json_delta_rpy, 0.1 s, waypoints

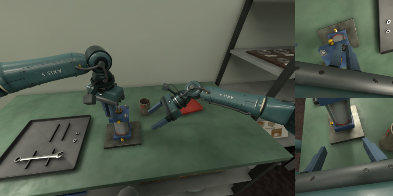R 491 -84 94, -1 77 -64, 100 0 -1, 85. L 468 81 167, 0 2 -100, 50 87 1, 13. Base. Camera 115 -11 501, 79 -10 -61, -13 -99 0

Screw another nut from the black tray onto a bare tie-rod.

{"right": {"position": {"x": 0.2, "y": -0.3, "z": -1.1}, "rotation": {"roll": 0.5, "pitch": -0.1, "yaw": 0.0}}, "left": {"position": {"x": 1.7, "y": -2.4, "z": -2.0}, "rotation": {"roll": -0.1, "pitch": 0.3, "yaw": -12.6}, "grip": 0.08}, "base": {"forward": 0.2, "left": 0.0, "turn_left": 0.0}}
